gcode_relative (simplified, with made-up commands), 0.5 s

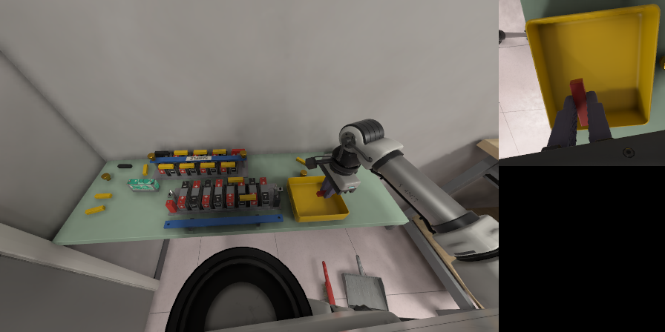R 512 -284 91, -1 0 -100, 100 8 -1, 13. Base. Head -6 48. Camera 248 -8 546, 66 -7 -75, -11 -99 0

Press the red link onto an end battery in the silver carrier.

G91 G1 X9.8 Y136.4 Z4.7 A-0.2 B-0.1 C-2.2 S0.0
